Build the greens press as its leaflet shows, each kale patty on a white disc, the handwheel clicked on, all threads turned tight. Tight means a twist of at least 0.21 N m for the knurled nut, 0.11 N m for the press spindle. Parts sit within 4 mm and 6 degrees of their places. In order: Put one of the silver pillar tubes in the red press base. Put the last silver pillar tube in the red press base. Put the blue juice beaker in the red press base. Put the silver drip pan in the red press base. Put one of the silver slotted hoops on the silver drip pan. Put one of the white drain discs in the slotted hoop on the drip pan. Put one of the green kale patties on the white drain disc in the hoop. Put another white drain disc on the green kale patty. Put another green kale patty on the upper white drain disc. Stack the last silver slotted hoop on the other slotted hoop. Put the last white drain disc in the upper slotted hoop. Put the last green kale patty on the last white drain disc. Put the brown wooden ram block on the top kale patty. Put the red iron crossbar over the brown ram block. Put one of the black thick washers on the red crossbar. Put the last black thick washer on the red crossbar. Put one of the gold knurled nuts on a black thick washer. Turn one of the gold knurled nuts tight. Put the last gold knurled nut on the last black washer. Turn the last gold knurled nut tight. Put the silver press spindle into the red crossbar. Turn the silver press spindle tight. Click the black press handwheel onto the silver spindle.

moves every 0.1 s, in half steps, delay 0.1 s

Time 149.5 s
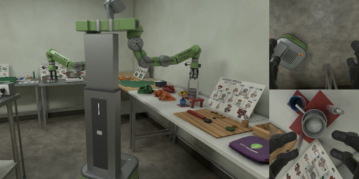C512 R638564688500600500548500587057t518464636i518537637m482537637r482463637e566524672 L308577717500600500475500597126t518574647i518426647m482426647r482574647e379541702

hold
hold
hold
B500497493
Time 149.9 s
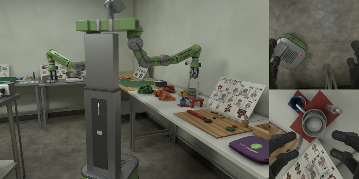C512 R638563688500600500548500587058t518463637i518537637m482537637r482463637e566524672 L308577717500600500475500597126t518574647i518426647m482426647r482574647e379541702

B500490481
B499482467
B499475454
B498470443
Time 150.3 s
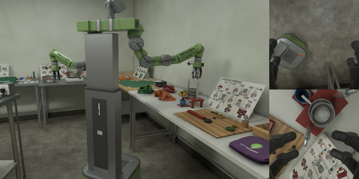C512 R643562675501600500554500584058t518463637i518537637m482537637r482463637e570524665 L316578724500600500482500598126t518574647i518426647m482426647r482574647e384541704

B498465433
B497461427
B497459422
B497459421
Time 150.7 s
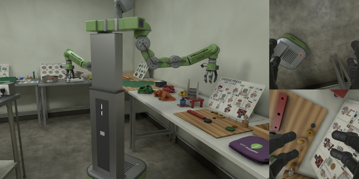C512 R657563630500600500569500572058t518463637i518537637m482537637r482463637e582524636 L346577742500600500501500600126t518574647i518426647m482426647r482574647e406541709

B497459421
B497460425
B497463431
B498469440
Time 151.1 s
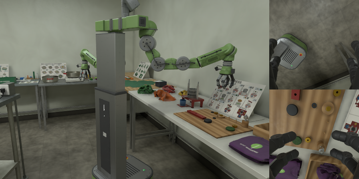C512 R660563577500600500583500555058t518463637i518537637m482537637r482463637e589524599 L381577755500600500523500597126t518574647i518426647m482426647r482574647e434541709

B499474450
B499481462
B499487476
B500495489
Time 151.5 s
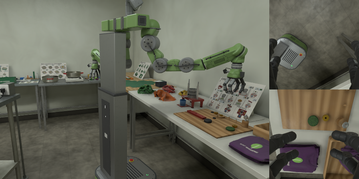C512 R657564545500600500590500543058t518463637i518537637m482537637r482463637e588524575 L404577758500600500536500593126t518574647i518426647m482426647r482574647e452541706

hold
hold
hold
hold
